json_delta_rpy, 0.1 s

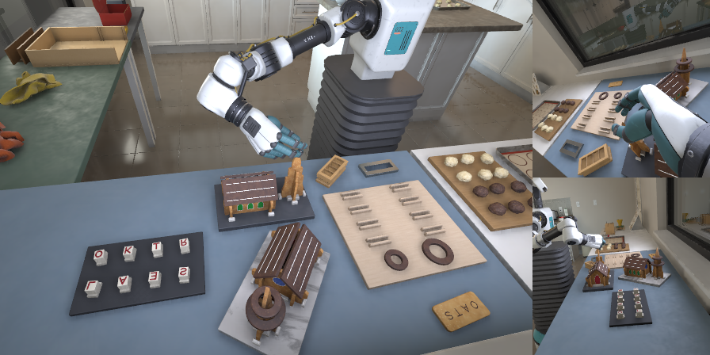R 483 -477 206, -3 86 -51, 100 4 1, 23, tips 15 28 124, 23 65 126, 6 66 125, -10 40 66, -22 39 59. Base. Camera 998 -679 624, -69 17 -70, 20 98 4

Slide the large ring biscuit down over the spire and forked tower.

{"arm": {"position": {"x": -0.1, "y": 0.1, "z": 0.5}}}
